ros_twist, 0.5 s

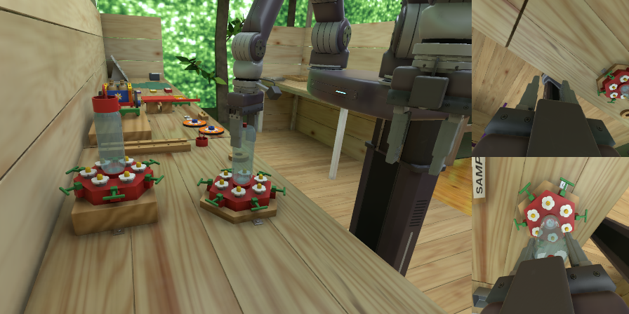R 398 57 182, 0 0 -100, -74 -68 -1, 58. L 237 423 267, 0 1 -100, 57 -82 0, 44. Base. Camera 564 735 405, -20 -91 -37, -98 20 4

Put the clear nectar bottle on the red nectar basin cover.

right_twist: {linear: {x: 0.001, y: 0.000, z: -0.001}, angular: {x: 0.01, y: -0.03, z: -1.96}}
right_gripper: {position: 0.048}
left_twist: {linear: {x: 0.000, y: 0.000, z: 0.000}, angular: {x: 0.00, y: 0.00, z: 0.00}}
left_gripper: {position: 0.044}
cmd_vel: {linear: {x: 0.000, y: 0.000}, angular: {z: 0.000}}
